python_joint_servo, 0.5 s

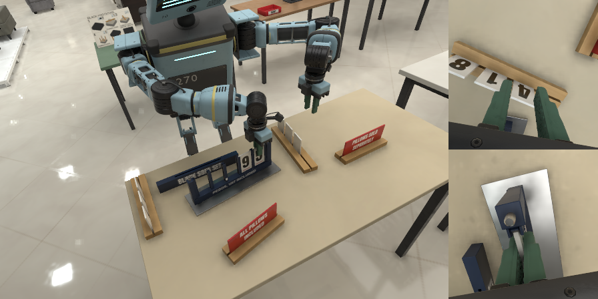R joints 107 -13 -96 57 -91 84 -34, 497 128 106, 0 0 -100, 97 25 0, 4. L joints 111 70 -85 112 92 -96 -33, 432 372 194, -1 1 -100, 97 25 -1, 28. Torso joints 455. Base. Camera 1207 -120 811, -73 12 -67, 27 96 -12
right.servo_j([1.861, -0.224, -1.673, 0.995, -1.584, 1.461, -0.602])
right.gripper.move(0.004)
left.servo_j([1.931, 1.221, -1.482, 1.960, 1.610, -1.667, -0.575])
left.gripper.move(0.028)
torso.move(0.455)
base.move(0.000, 0.000, 0.000)

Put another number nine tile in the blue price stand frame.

right.servo_j([1.858, -0.224, -1.675, 0.994, -1.586, 1.458, -0.602])
right.gripper.move(0.028)
